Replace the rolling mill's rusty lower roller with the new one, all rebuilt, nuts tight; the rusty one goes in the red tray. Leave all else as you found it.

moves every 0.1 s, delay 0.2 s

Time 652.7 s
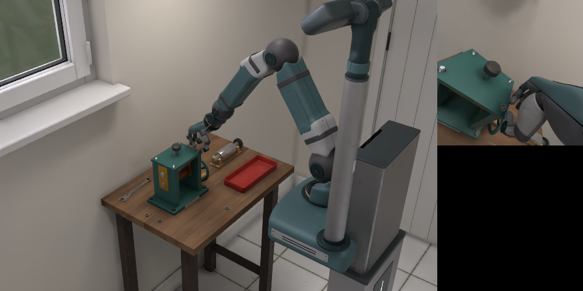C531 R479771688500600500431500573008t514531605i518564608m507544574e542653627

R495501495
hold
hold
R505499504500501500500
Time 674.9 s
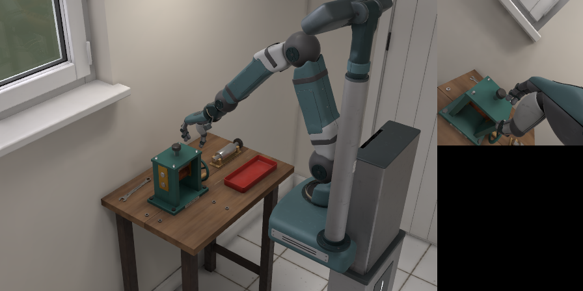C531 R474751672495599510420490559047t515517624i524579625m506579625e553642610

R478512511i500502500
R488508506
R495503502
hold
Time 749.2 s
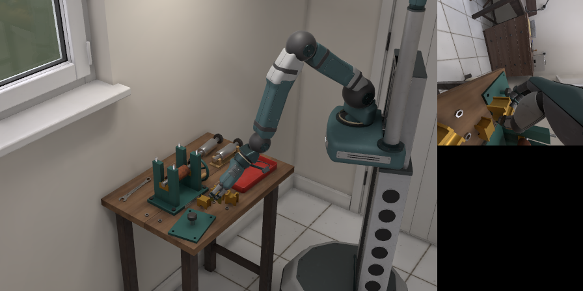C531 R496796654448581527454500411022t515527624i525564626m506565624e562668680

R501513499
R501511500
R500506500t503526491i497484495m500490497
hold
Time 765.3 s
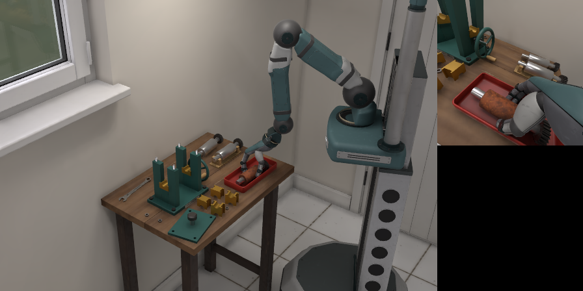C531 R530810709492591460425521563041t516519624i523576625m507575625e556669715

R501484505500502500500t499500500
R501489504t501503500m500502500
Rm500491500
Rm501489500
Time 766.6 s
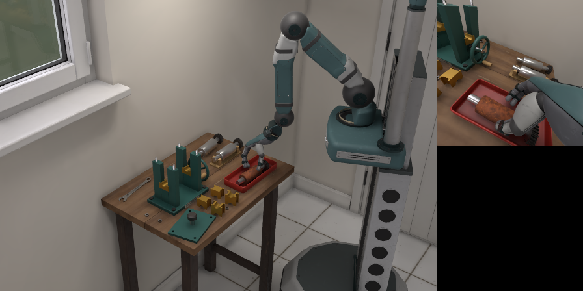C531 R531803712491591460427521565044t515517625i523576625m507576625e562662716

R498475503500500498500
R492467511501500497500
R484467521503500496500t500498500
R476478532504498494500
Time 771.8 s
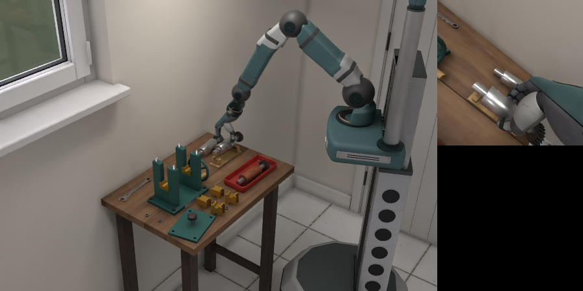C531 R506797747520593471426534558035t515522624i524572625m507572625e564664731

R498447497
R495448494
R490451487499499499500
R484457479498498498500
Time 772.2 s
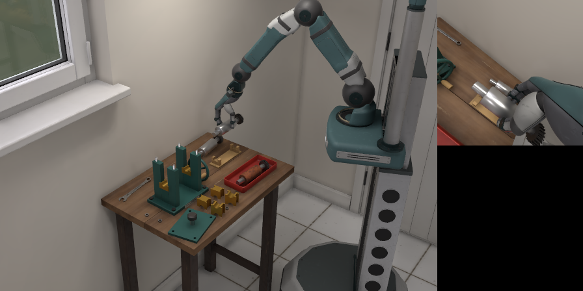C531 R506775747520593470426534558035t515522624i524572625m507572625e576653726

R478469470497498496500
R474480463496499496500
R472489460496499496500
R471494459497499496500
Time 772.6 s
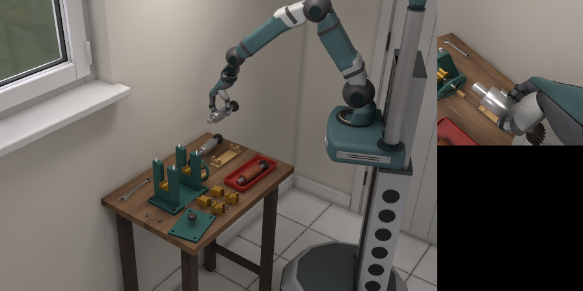C531 R500758738524592468426538555035t515522624i524572625m507572625e580649721

R471497459497499495500
R471498459497500495500
R471497459498501496500
R472496459498501496500
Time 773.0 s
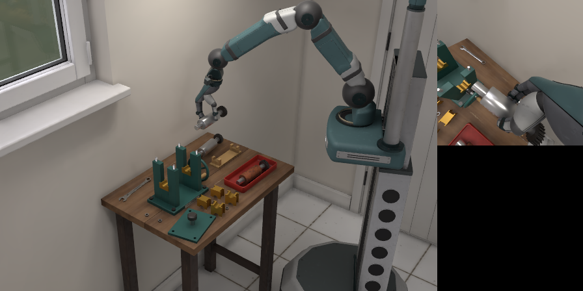C531 R488757721531588465428546552035t515523624i524573625m507572625e571654716

R472496459499500495500
R472497460499501495500
R471496460499502496500
R472497461500502496500
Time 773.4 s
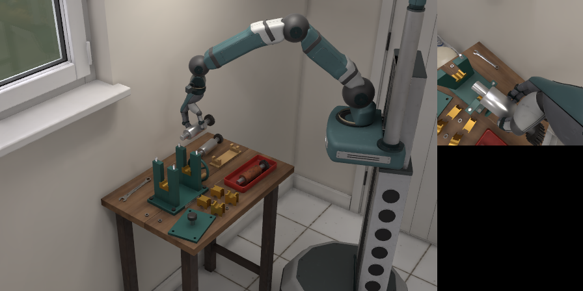C531 R476757703538584462432553551035t515523624i524573625m507573625e560664709

R474502464500502496500
R477509470500501497500
R486513482500501499500
R495515494
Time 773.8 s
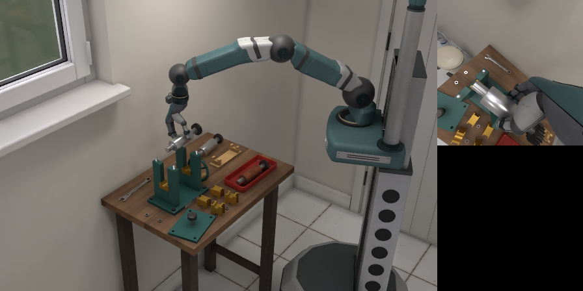C531 R464758685543581460438559552035t516523624i524573625m507573626e549680702

R500507501
R500499502
Rt502526492i498482496m499483494
R500496501
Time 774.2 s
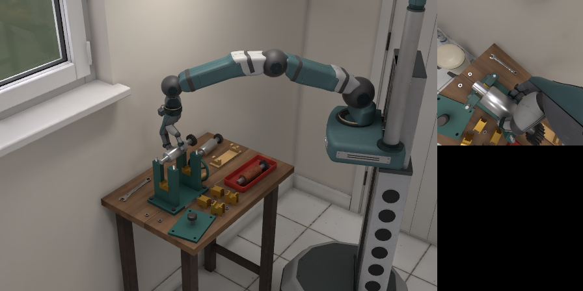C531 R461766680544580460440560553035t516523624i524573625m507573626e545689699

hold
hold
hold
hold
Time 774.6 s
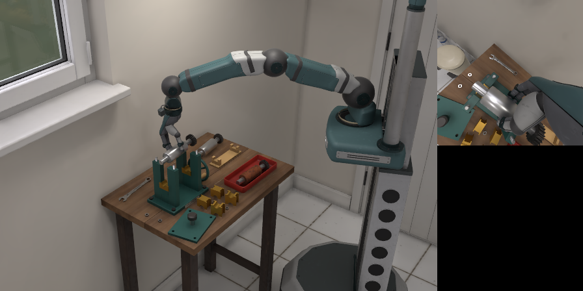C531 R461766680544580460439559553035t516523624i524573625m507573626e545689699

hold
R501494501
hold
hold
hold
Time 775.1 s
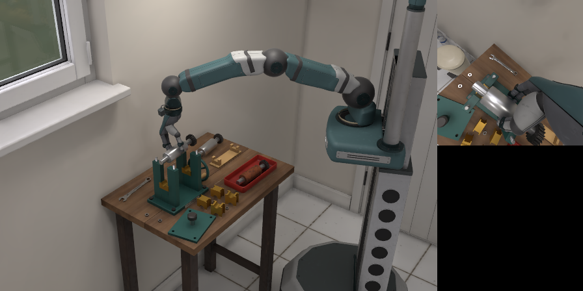C531 R461765680544580460439559553035t516523624i524573626m507573626e545689699

R502503502500500502500
R504510503500499504500
R503517503
R501522502
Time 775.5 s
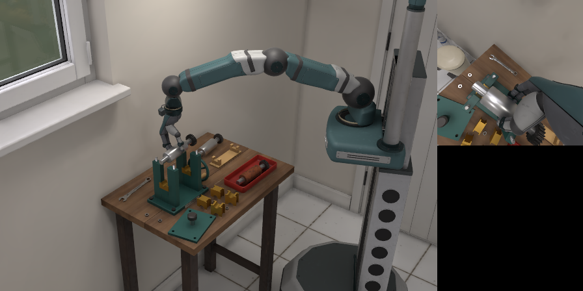C531 R461766681543581460439559553035t516523624i524573626m507573626e545688699

R500526501
R501525501
R501519501
R501514501
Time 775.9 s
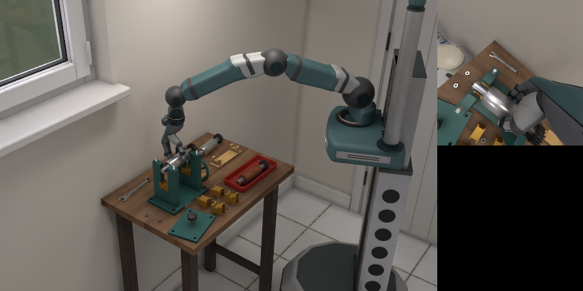C531 R461777681542582460437558552035t516523624i524573626m507573626e544689699

R499508500
R499505500
R499501499500500501500
R499499499
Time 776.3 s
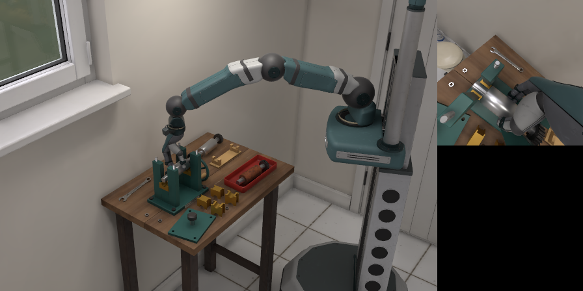C531 R462786681542582460437558552035t516523624i524573626m507573626e543694699

R499499499
R499500500
R500503500
R501504501
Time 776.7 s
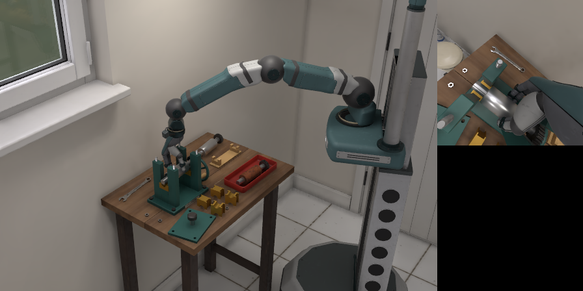C531 R461788681541582460437557552035t515523624i524573626m507573626e542695699

R501505501
R501504502
R501501502
hold
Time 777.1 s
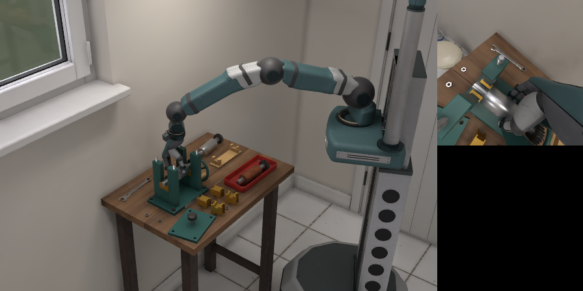C531 R461791681541582460437557552035t515523624i524573626m507573626e542697699

hold
R500496501
hold
Rt504527492m498482493
hold
R500500500t503523494i498486497m499485494
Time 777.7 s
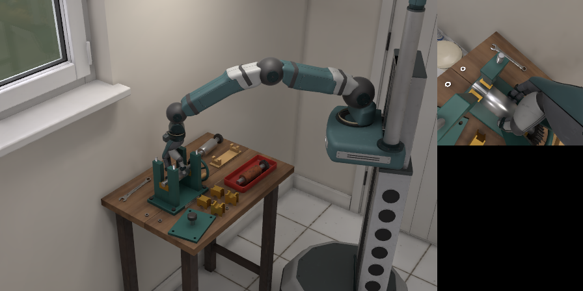C531 R461791681541582460437557552035t515523624i524573626m507573626e542697699

Rt501510498i499494499m500494498
Rt501500500i500501500m501501500
Rt500498500i500503500m501503500
Rt500496500i500505500m500505500
Rt500489500i500511500m500511500
Ri500508500m499508500
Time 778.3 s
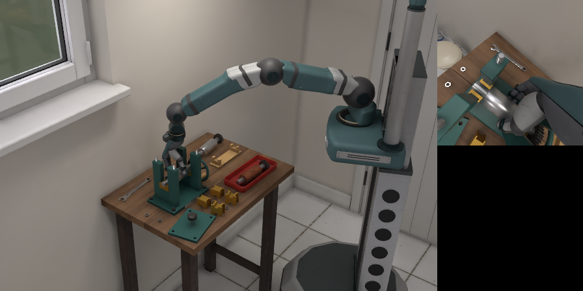C531 R461791681541582460436557552039t515521624i524574626m507575626e542697699

Rt500494500i500504500m499504500
hold
hold
hold
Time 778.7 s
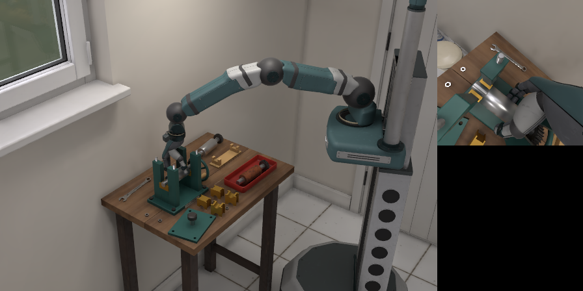C531 R461791681541582460437557552057t515511624i524583626m506583626e542697699

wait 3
R500500500
hold
hold
R496491504500501500500t500506500i500495500m500495500
R492479508500502500500
R493464507t500506500i500495500m500494500
R498453503500500500500t500502500i500498500m500498500
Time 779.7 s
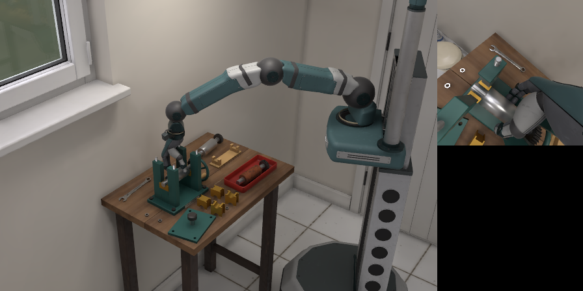C531 R460789682541582460437557553052t515513624i524580626m506581626e542697699

R502449499500496501500t501511498i499494499m500494498
R505452496500492503500t500503499i500497499m500497499
R507468493500488505500t501511498i500493499m500493498
R510485491501485506500t500496501i500501501m500501501
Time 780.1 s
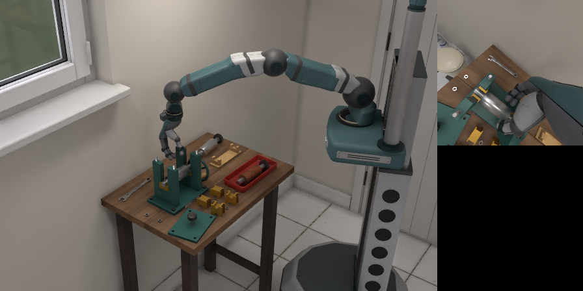C531 R459769683541583461435556551039t515521624i523575625m506575625e544689700

R511496490501483507500i500502501
R511499490501483507500
R511499490502483507500
R511500491502483508500
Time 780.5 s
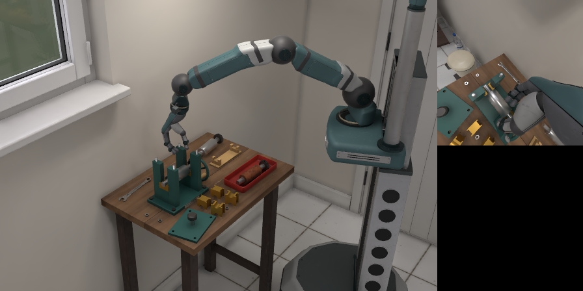C531 R464763679540587471420548535039t515520624i524574626m506574625e550677699

R511500491502483508500
R511500490503484507500
R511500490503484507500
R512500490503484508500
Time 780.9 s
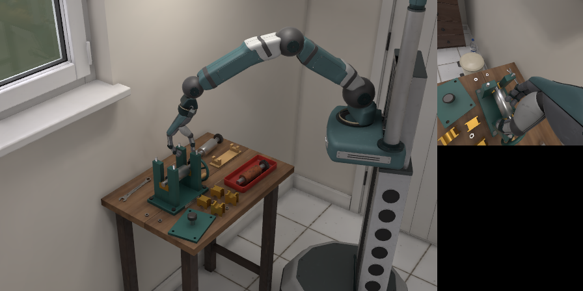C531 R468763676535592484408538514041t515519624i524575626m506575625e556670697

R512500490503484508500
R512500490504484508500
R511500490504484508500
R512500491504484508500
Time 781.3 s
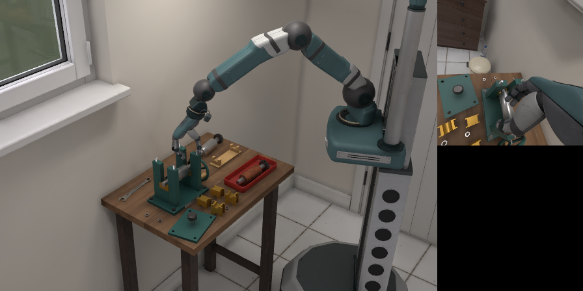C531 R473764672527596496404526492041t515519624i524575626m506575625e561664696

R513500490505484508500
R512500490505484508500
R512501490505485508500
R512501490505485508500
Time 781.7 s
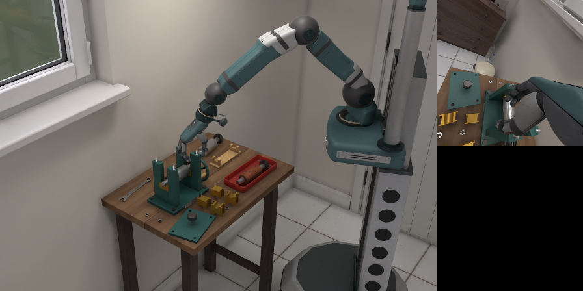C531 R478764669514599508406516470041t515519624i524575626m506575625e567659694

R512500491505485508500
R512500491506485509500
R513501490506485509500
R513501490506485509500
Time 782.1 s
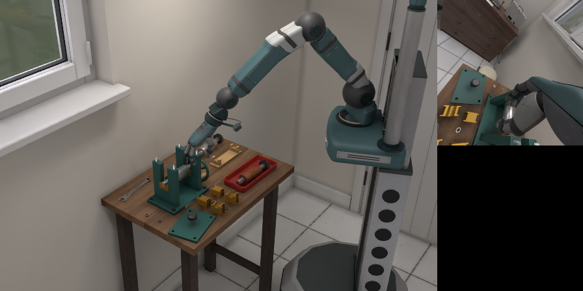C531 R482764665498598518413507450041t515519624i524575626m506575625e572655693

R513501491506486509500
R512501491506486509500
R513502491507486510500
R513502491507486510500
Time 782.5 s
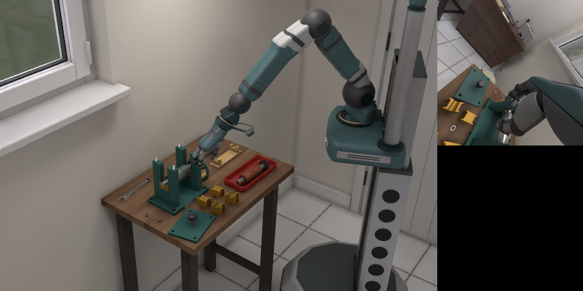C531 R487765661480595524426501433041t515519624i524575626m506575625e576652692

R513502491507486510500
R513503491507487510500
R513510491507487510500
R512519492507488510500
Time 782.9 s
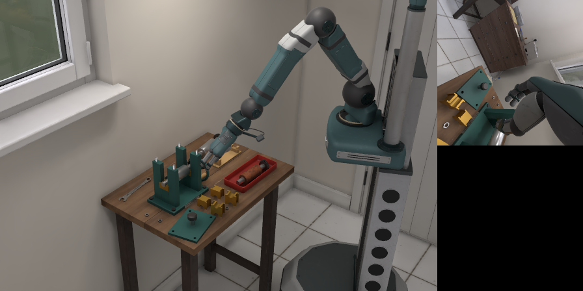C531 R492765658460587527442499419041t515519624i524575626m506575625e579650691

R509534494506490508500
R507548495504493506500
R503553497
R501550499
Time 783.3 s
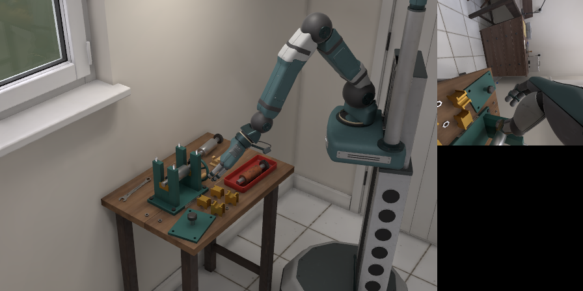C531 R495776655444578527456500410041t515519624i524575626m506575625e576654687

R501539500
R501528500
R501514500
R501505500
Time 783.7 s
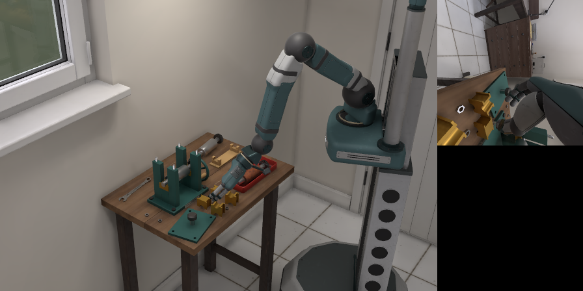C531 R496795655443577527458500409041t515519624i524575626m506575625e563668680

hold
hold
hold
R500507500
R500514500
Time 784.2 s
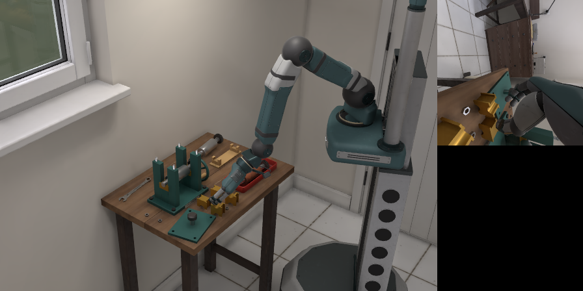C531 R496798655443577527458500409041t515519624i524575626m506575625e561671679

R500517499
R500516499
R501514500
R501511500
